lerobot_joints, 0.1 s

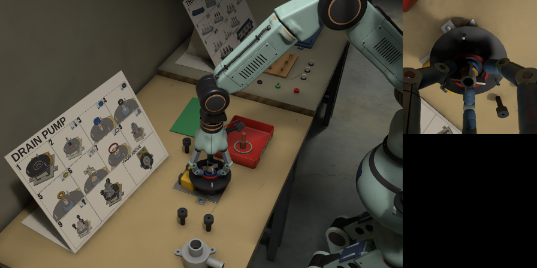R joints -39 35 94 -7 44 -79, 401 338 82, 0 0 -100, -55 84 0, 42, tips 0 -29 146, 26 14 146, -26 14 146. Torso joints 272. Base. Camera -73 1094 976, 42 -63 -65, -83 -56 1
{"j1.pos": -39.0, "j2.pos": 35.0, "j3.pos": 94.4, "j4.pos": -7.4, "j5.pos": 44.4, "j6.pos": -79.3, "grip.pos": 30, "thumb_x.pos": 0.0, "thumb_y.pos": -28.9, "thumb_z.pos": 146.1, "index_x.pos": 25.9, "index_y.pos": 14.3, "index_z.pos": 146.2, "middle_x.pos": -25.7, "middle_y.pos": 13.6, "middle_z.pos": 145.7, "t1.pos": 272.4, "forward.pos": 0.0, "left.pos": 0.0, "turn_left.pos": 0.0}

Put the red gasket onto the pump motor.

{"j1.pos": -39.0, "j2.pos": 35.4, "j3.pos": 94.5, "j4.pos": -7.5, "j5.pos": 43.9, "j6.pos": -79.2, "grip.pos": 19, "thumb_x.pos": 0.0, "thumb_y.pos": -21.5, "thumb_z.pos": 143.8, "index_x.pos": 14.1, "index_y.pos": 7.9, "index_z.pos": 142.0, "middle_x.pos": -14.6, "middle_y.pos": 8.3, "middle_z.pos": 141.7, "t1.pos": 272.4, "forward.pos": -0.1, "left.pos": -0.1, "turn_left.pos": 0.0}
